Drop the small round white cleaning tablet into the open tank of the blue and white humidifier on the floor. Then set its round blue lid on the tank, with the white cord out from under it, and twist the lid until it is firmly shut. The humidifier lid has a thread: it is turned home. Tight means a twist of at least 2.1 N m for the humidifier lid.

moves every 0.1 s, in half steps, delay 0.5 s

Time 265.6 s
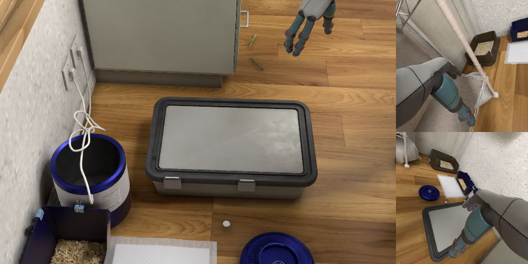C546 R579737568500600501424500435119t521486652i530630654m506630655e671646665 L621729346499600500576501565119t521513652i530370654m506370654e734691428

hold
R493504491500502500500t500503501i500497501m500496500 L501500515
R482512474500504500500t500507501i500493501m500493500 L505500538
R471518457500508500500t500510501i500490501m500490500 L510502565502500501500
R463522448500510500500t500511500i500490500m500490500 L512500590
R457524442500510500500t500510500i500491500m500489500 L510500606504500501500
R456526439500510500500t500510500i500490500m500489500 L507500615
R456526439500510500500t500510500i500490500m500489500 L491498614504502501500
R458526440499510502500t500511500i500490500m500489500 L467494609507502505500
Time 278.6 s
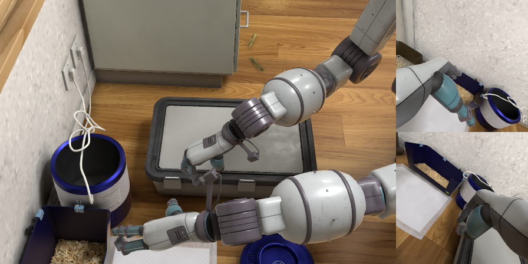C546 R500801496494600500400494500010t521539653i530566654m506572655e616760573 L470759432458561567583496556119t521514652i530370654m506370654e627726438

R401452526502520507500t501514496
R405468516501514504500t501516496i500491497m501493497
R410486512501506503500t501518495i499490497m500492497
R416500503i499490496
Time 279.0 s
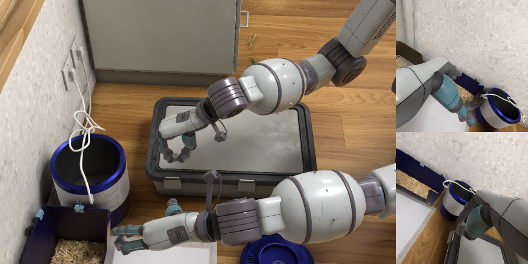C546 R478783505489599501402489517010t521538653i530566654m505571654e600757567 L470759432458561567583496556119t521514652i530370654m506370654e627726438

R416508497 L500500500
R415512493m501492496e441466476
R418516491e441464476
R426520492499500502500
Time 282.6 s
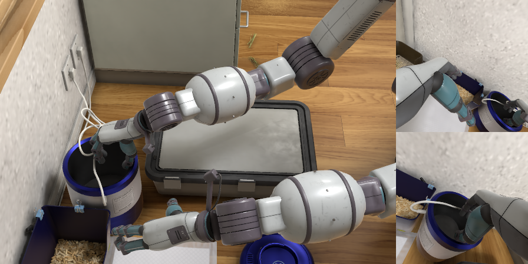C546 R442796507486599503405486527050t521524653i529593655m506596654e576747552 L470759432458561567583496556119t521514652i530370654m506370654e627726438

hold
Rm499500501
Rt501496500
hold
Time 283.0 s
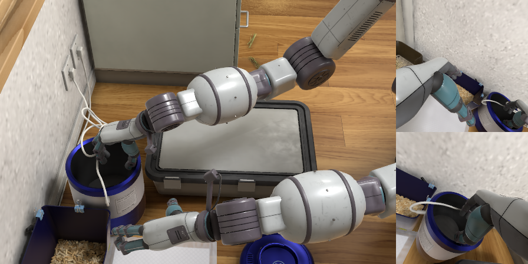C546 R443796507486599503405486527052t521521653i529593655m506593654e577747553 L470759432458561567583496556119t521514652i530370654m506370654e627726438

hold
hold
Rt501497501
Rt501498501
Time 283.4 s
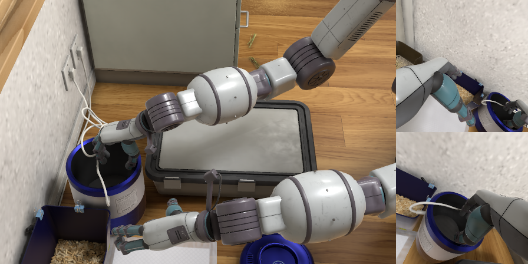C546 R443796506487599503405486527052t521520653i529593655m506593655e577747553 L470759432458561567583496556119t521514652i530370654m506370654e627726438

R500504500501500503500
R494502504502496507500t500499500m501500500
R486502510504492512500m501500499
R477508517505486521500t500501499
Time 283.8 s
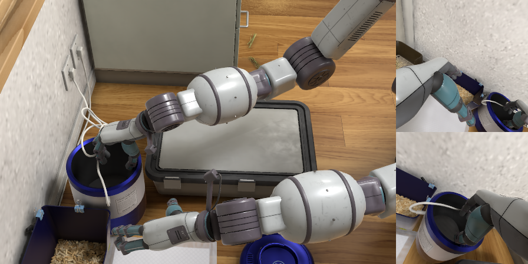C546 R443796506486599503405486527053t522520654i529593655m505593655e577747553 L470759432458561567583496556119t521514652i530370654m506370654e627726438

R472510518503482527500t500503500
R468510512503476527500t500503500m500501500
R463506502502474524500
R459500496501474522500
R460498492499476515500t499501500e475482529
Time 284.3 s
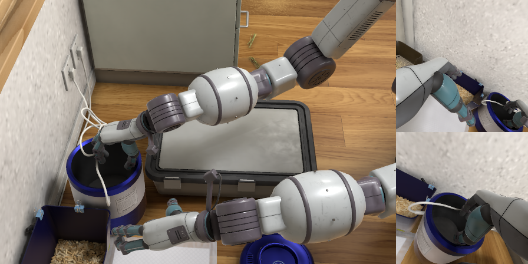C546 R440797508480598505405480523053t522519654i529593655m506592654e578748556 L470759432458561567583496556119t521514652i530370654m506370654e627726438

R464490493499478508500e467476533
R470486493499480504500i501501500
R476484491497484501500i501502500
R477488492498488499500
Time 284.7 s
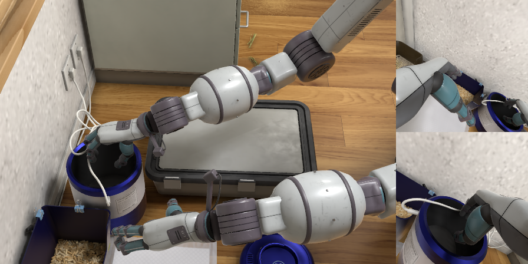C546 R433798509463593502407462506051t522522654i530593655m506593654e577747563 L470759432458561567583496556119t521514652i530370654m506370654e627726438

R478494490
R475496493500494500500i499503500
R474498490500492500500
R470500493500492500500
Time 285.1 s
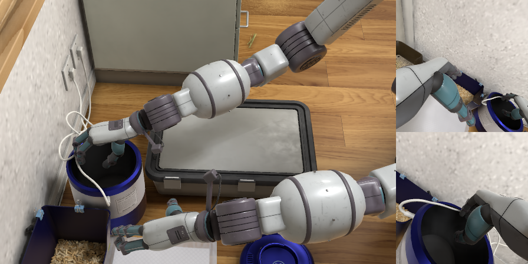C546 R426796507457590497410457492050t521522654i530592655m506593654e571742569 L470759432458561567583496556119t521514652i530370654m506370654e627727438

R467498490498494499500
R466498488499494496500i500503500
R464496487502496490500
R467496486504500484500
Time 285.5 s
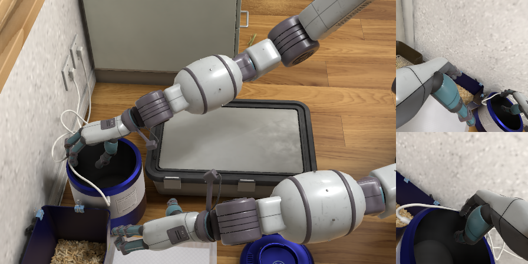C546 R421795505458591494410458486050t521522654i530592654m506593654e565738568 L470759432458561567583496556119t521514652i530370654m506370654e627726438

R477496492503500480500
R487500495504500478500m499501501
R492506499506500472500
R492508497507500469500
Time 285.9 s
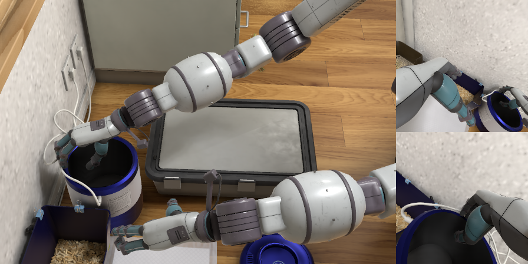C546 R414795503460591492410460482050t521522654i529593654m506593654e557732565 L470759432458561567583496556119t521514652i530370654m506370654e627727438

R492506499507500464500i501502501m500503501
R492506499507500464500
R492504497507500469500m500504501
R494506498506498472500
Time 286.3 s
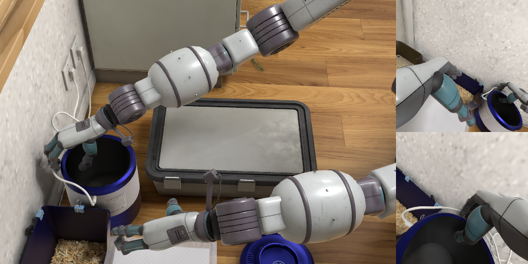C546 R411795502472596494406471481050t521522654i529593654m506592654e550725562 L470759432458561567583496556119t521514652i530370654m506370654e627726438

R499502497506498479500m500504500
R503498497504500489500
hold
hold
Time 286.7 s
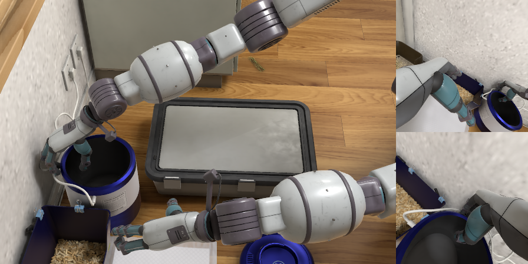C546 R410797502495600499402495481050t521522654i530594655m506591654e540714551 L470759432458561567583496556119t521514652i530370654m506370654e627727438

R501502498 L500502500
hold
R500500500i500501499m499500500 L500500500
hold
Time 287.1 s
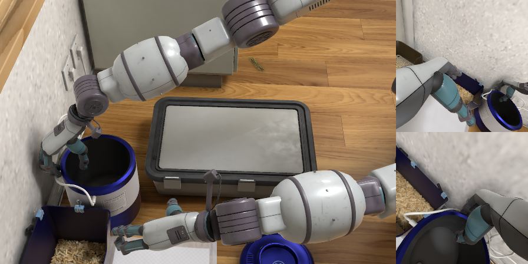C546 R411798502511599502402511481051t521522654i530594655m506595655e532698535 L470759432458561567583496556119t521514652i530370654m506370654e627727438

R501500496m500499500
R506502496
R508506495
R514512492i500500501
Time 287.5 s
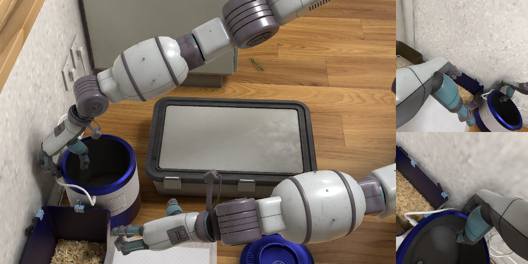C546 R411798502511599502402511481051t521522654i530594655m506595655e532698535 L470759432458561567583496556119t521514652i530370654m506370654e627727438

R516514491 L500500500
R518514492m500497500
R520514492i501497500
R518514492i501496500m501496500
R510508495m501496500
